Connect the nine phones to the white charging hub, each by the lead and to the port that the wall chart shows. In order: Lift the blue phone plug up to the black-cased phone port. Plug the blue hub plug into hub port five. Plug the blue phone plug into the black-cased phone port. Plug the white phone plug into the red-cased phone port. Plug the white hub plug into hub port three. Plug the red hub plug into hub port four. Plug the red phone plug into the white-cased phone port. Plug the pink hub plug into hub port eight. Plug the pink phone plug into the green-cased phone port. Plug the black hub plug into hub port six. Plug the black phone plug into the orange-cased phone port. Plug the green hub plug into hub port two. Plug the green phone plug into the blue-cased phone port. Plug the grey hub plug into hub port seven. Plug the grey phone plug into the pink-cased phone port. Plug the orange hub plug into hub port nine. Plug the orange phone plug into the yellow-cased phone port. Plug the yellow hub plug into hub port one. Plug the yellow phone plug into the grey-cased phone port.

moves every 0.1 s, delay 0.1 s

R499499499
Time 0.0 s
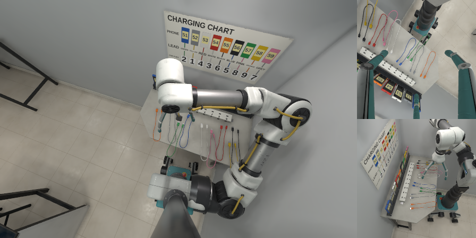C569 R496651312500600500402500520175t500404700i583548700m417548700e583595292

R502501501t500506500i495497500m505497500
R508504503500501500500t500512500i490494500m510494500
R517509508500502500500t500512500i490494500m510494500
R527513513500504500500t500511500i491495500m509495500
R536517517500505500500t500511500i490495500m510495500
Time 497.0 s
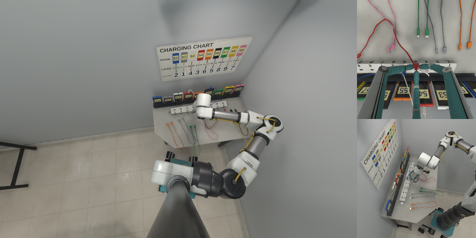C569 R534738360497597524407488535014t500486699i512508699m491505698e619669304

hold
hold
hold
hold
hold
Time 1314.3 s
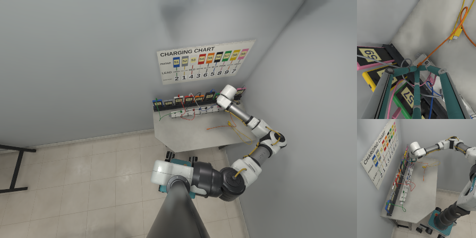C569 R601749381526594522414533462000t500496700i505504700m497504700e629682287

R499499500498499511500
hold
hold
hold
hold
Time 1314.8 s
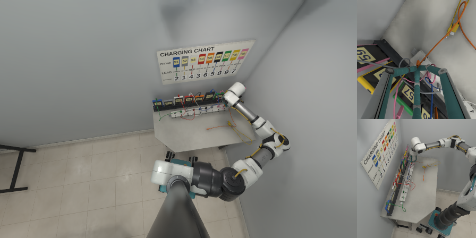C569 R600749381511597519410518460000t500496700i505505700m497504700e631681284

R499499500500497499500
R498500500499493498500
R498500501499490498500
R497500501498488498500
R498499502498488498500
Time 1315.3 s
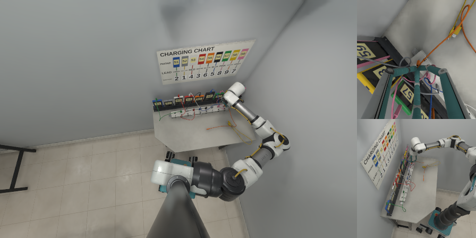C569 R599750382511597519414519453000t500496700i505505700m497504700e631681285

R497499502499487497500
R497499502499488497500
R497499502499488497500
R497499503499489498500
R497500503499489498500
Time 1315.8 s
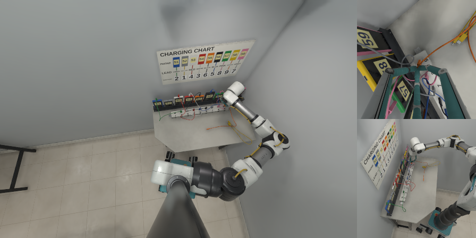C569 R599750383511597519425521437000t500496700i505505700m497504700e630680286

R497500503499491498500
R497499502499493498500
R496498502
R496498502
R496498502
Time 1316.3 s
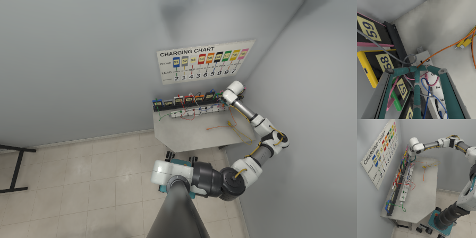C569 R598750384511598519433522429000t500496700i505505700m497504700e629680287

R497499501
R497499500
hold
hold
hold
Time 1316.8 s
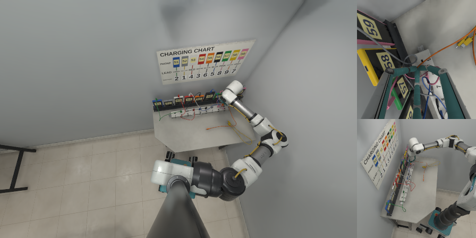C569 R597750385511597519433522429000t500496700i505505700m497504700e629680288

hold
hold
hold
hold
hold
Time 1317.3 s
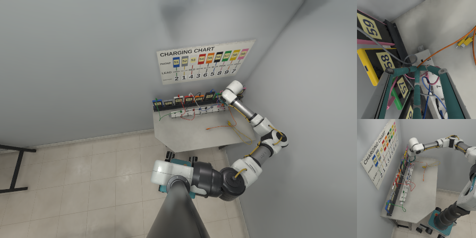C569 R597750385511597519433522429000t500496700i505505700m497504700e629680288

hold
hold
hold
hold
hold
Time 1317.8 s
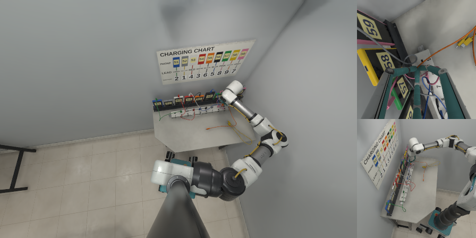C569 R597750385511597519433522429000t500496700i505505701m498504700e629680288

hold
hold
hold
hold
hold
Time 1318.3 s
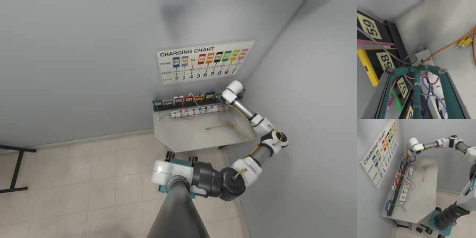C569 R597750385511597519433522429000t500496700i505505701m498504700e629680288

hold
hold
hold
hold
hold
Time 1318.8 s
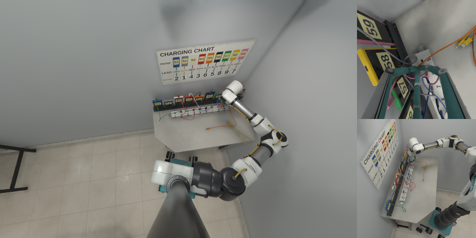C569 R597750385511597519433522429000t500496700i505505701m498504700e629680288

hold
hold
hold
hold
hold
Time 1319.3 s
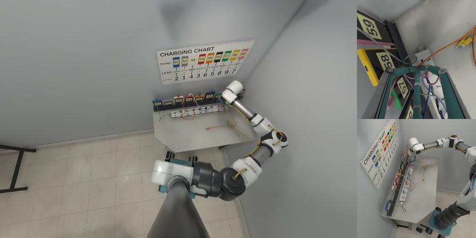C569 R597750385511597519433522429000t500497700i505505701m498504700e629680288

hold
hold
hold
R500497498502501497500
R501496496504502494500
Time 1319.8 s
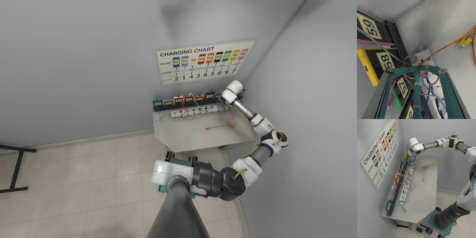C569 R597750385512597520433523429000t500497700i505505701m498504700e629680288

R501496494506503492500
R501496493506503491500
R501497493507503490500
R501498492507504489500
R501499491509504488500
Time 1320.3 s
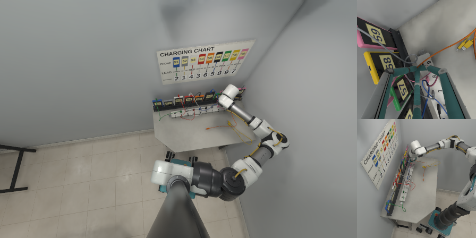C569 R599749383524593527434536434000t500497700i505505701m498504700e630681286

R501499491509504488500e502504494
R501499491509503488500
R501499492509503489500
R501500492508503489500
R501501493507503490500
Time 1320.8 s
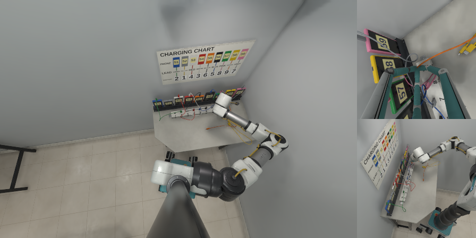C569 R601748380541583537438555444000t500497700i505505701m498504700e630683284

R500503495505502493500
R500504497
R498504499
R496502501
R493500503
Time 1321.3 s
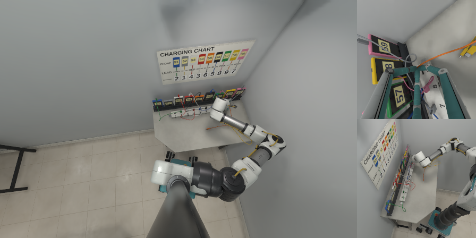C569 R602750379548578540441563449000t500496700i505505701m498504700e629686284

R492500504
R491500504
R492500504m520486489
R492500504
R493499504
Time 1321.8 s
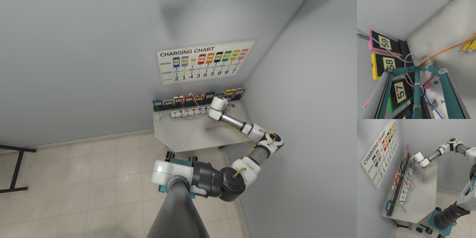C569 R599750381548578540441563449000t500497700i505505701m498504700e627687287

R492499503
R493499503
hold
hold
hold
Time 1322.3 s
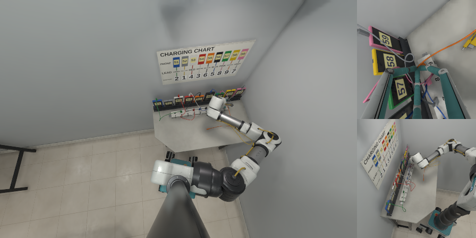C569 R597750383548578540441563449000t500497700i505505701m498505700e626688289

hold
hold
R498498500500502501500
R497498500501505501500
R497498501501506501500
